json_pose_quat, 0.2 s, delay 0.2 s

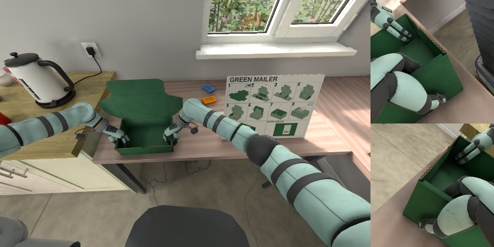R 439 96 848, -23 -5 -97, -16 99 -1, 5, tips 13 30 104, 17 47 105, 3 47 106. L 410 328 849, -23 -4 -97, -11 99 -1, 5, tips 13 -31 104, 18 -48 105, 4 -48 105. Base. Head 4 46. Camera 116 8 1407, 63 5 -78, 7 -100 0
{"right": {"position": [0.439, 0.096, 0.848], "rotation": [0.119, 0.077, -0.990, 0.015], "gripper": 0.005, "thumb": [0.013, 0.030, 0.104], "index": [0.017, 0.047, 0.105], "middle": [0.003, 0.047, 0.106]}, "left": {"position": [0.410, 0.328, 0.849], "rotation": [0.117, 0.053, -0.992, 0.012], "gripper": 0.005, "thumb": [0.013, -0.031, 0.104], "index": [0.018, -0.048, 0.105], "middle": [0.004, -0.048, 0.105]}, "base": [0.000, 0.000, 0.000], "head": [0.073, 0.807]}

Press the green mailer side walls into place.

{"right": {"position": [0.453, 0.124, 0.848], "rotation": [0.053, 0.065, -0.996, 0.007], "gripper": 0.000, "thumb": [0.013, 0.033, 0.103], "index": [0.017, 0.045, 0.104], "middle": [0.003, 0.046, 0.105]}, "left": {"position": [0.427, 0.357, 0.848], "rotation": [0.053, 0.048, -0.997, 0.004], "gripper": 0.000, "thumb": [0.013, -0.034, 0.103], "index": [0.018, -0.046, 0.104], "middle": [0.004, -0.047, 0.104]}}
